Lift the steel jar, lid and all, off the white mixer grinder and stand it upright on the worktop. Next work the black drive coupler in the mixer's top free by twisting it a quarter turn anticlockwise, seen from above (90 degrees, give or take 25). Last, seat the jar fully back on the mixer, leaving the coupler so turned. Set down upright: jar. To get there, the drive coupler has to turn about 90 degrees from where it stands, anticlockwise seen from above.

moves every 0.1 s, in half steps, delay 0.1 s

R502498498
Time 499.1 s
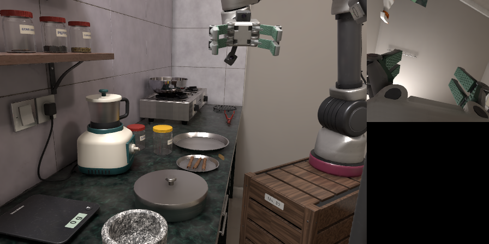C514 R532491398490524404599500489112

R500498500500500502500
R496500503503498506500
R487504508506498513500
R478508513509496519500
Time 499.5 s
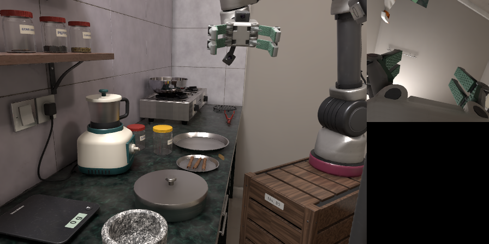C514 R531492399490525404599503490112

R468512519512494525500
R461518524514492530500
R458518528515492532500
R458518530515492532500
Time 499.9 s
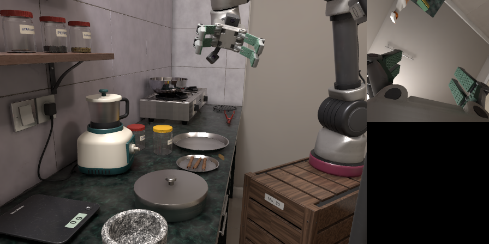C514 R523495404489532406597524496112

R458518532517490534500
R458520532517490534500
R458520534517490532500
R459520536516490530500
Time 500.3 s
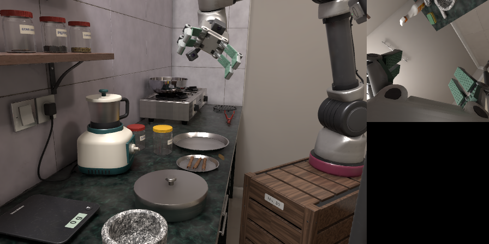C514 R513500411487540409588547508112

R459520538518488530500
R459518540519488532500
R459520540519488532500
R460520542518488530500
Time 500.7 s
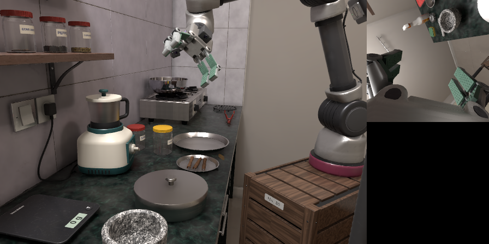C514 R504505421485549414573564524112

R460520544518486528500
R460520548518486530500
R460522548518486530500
R461520550520484527500
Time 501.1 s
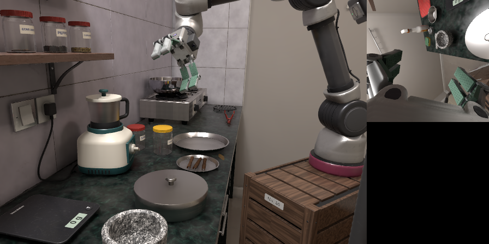C514 R494510431483557420554573541112

R463520552520484527500
R463520554520484527500
R464520556520482525500
R464522556522482525500
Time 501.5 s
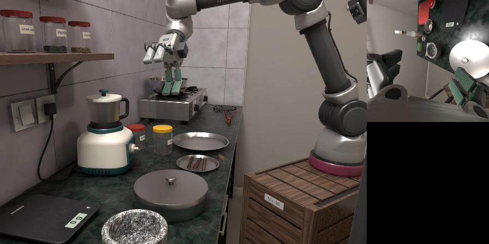C514 R485515443481565427533575558112

R466522557522482525500
R466520561522482523500
R466520561522480523500
R469520563522480523500
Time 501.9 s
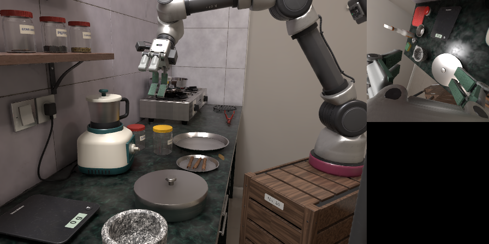C514 R477521457479573435510568573112

R471522565523480521500
R471520567523478521500
R471520569523478519500
R473520568523478519500
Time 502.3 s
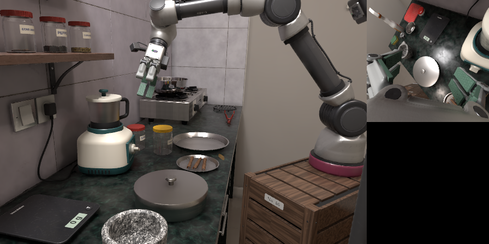C514 R470526472477580444486554583112

R476520570525478519500
R476520572525478517500
R478518574525476517500
R479518576524476515500
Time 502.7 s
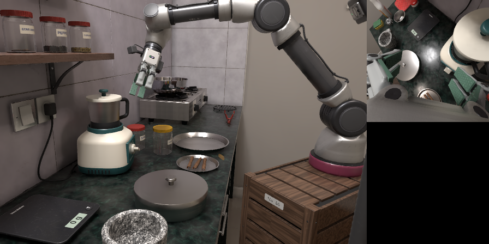C514 R464531488476586455465536587112

R481516576524476513500
R483518575526476512500
R487518577526476512500
R488516574524476511500
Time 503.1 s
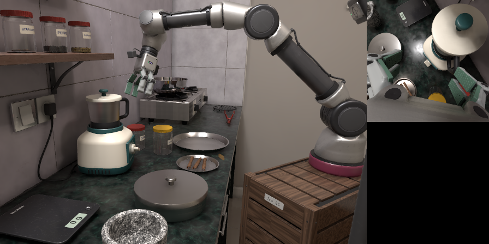C514 R460535505475591466446516583112

R491514564519478507500
R494508545515484504500
R498504529510490503500
R499500520508494503500
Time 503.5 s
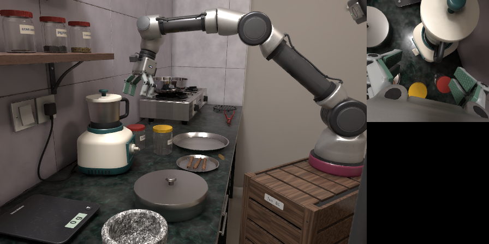C514 R458539517475594475433503575112

R502498512
hold
hold
hold
hold
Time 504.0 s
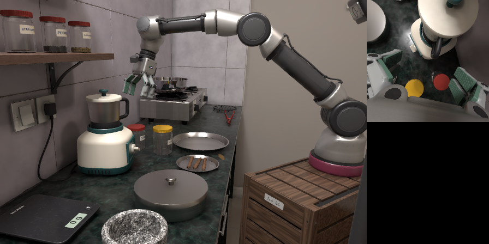C514 R457539520475594477432500573112

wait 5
R506494497
hold
hold
R502496500
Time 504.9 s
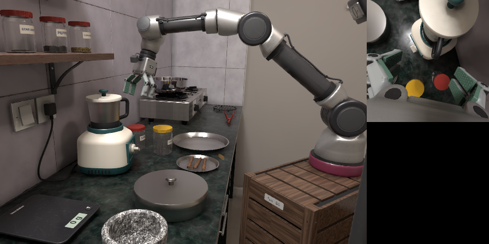C514 R458539519475594477432500573112

hold
R502498498502502500468
R499502494505504495500
R496506486508508489500
R491514479514512484500
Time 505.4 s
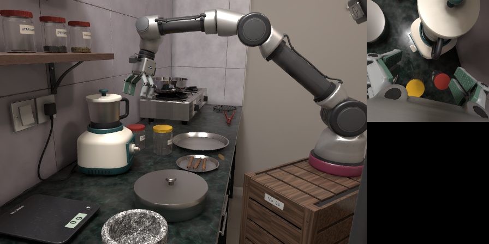C514 R457539518477595480434500575112

R488520473518514481500
R486528474517514479500
R487530478514512484500
R490532483509506491500
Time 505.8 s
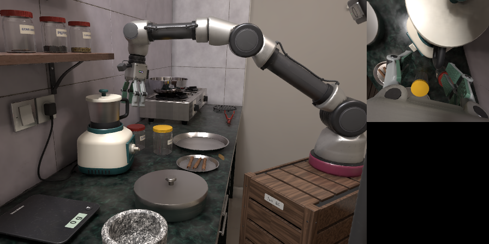C514 R454545513490599493442500582080

R495526491
R499514496
R502500498
hold
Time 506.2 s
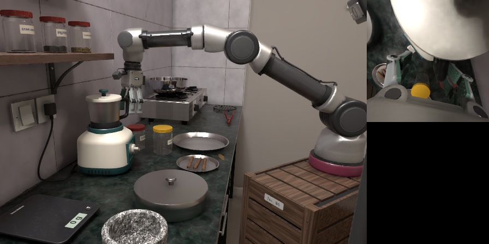C514 R452550512492600495443500582080

R504496499500502500460
R504496499500502500460
R502496500500500500460
hold
